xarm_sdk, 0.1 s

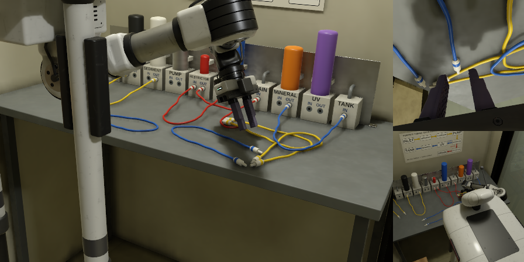R 585 -264 65, -17 -47 -87, 94 -33 0, 30. Base. Camera -470 -717 479, 81 46 -36, 51 -86 4
arm.set_servo_cartesian([585.2, -264.2, 65.5, 179.8, 30.1, 70.3])
arm.set_gripper_position(231)
base.move(0.0, 0.0, 0.0)

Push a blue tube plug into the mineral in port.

arm.set_servo_cartesian([576.7, -279.1, 44.3, 180.2, 31.8, 67.6])
arm.set_gripper_position(200)
base.move(-0.1, 0.0, 0.0)
